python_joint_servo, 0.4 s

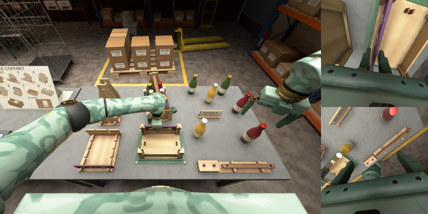R joints 112 78 -116 120 -120 98 -141, 360 -377 309, -1 0 -100, -48 -88 0, 110. L joints 64 9 -94 72 91 -88 4, 438 17 94, 0 0 -100, -100 0 0, 20. Torso joints 462. Base. Head 0 52. Camera 106 0 693, 62 0 -78, 0 -100 0
right.servo_j([1.951, 1.361, -2.032, 2.087, -2.092, 1.710, -2.457])
right.gripper.move(0.110)
left.servo_j([1.118, 0.155, -1.638, 1.261, 1.587, -1.540, 0.064])
left.gripper.move(0.020)
torso.move(0.462)
base.move(0.000, 0.000, 0.000)
head.move(0.000, 0.900)

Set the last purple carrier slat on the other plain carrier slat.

right.servo_j([1.951, 1.361, -2.032, 2.088, -2.092, 1.710, -2.456])
left.servo_j([1.179, 0.271, -1.638, 1.474, 1.647, -1.617, 0.172])
left.gripper.move(0.028)
